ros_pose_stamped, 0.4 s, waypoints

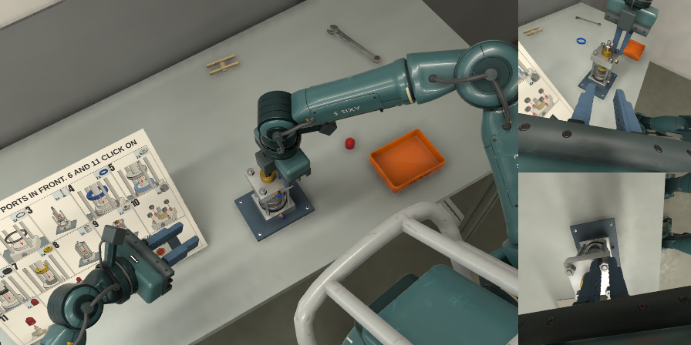R 466 -36 154, 1 1 -100, -100 -6 -1, 12. L 422 180 223, 30 -83 -47, -94 -34 0, 28. Base. Camera 43 138 1019, 46 -14 -88, -47 -88 -11
right_pose: {position: {x: 0.4660, y: -0.0357, z: 0.1538}, orientation: {x: -0.728, y: 0.686, z: -0.002, w: 0.006}}
right_gripper: {position: 0.0122}
left_pose: {position: {x: 0.4221, y: 0.1801, z: 0.2232}, orientation: {x: 0.703, y: -0.492, z: 0.420, w: 0.295}}
left_gripper: {position: 0.0283}
base: {forward: 0.0000, left: 0.0000, turn_left: 0.000}

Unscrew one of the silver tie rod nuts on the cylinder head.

right_pose: {position: {x: 0.4659, y: -0.0358, z: 0.1546}, orientation: {x: -0.960, y: 0.280, z: -0.004, w: 0.006}}
right_gripper: {position: 0.0002}
left_pose: {position: {x: 0.4228, y: 0.1808, z: 0.2226}, orientation: {x: 0.703, y: -0.494, z: 0.420, w: 0.294}}
base: {forward: -0.0007, left: -0.0003, turn_left: 0.000}
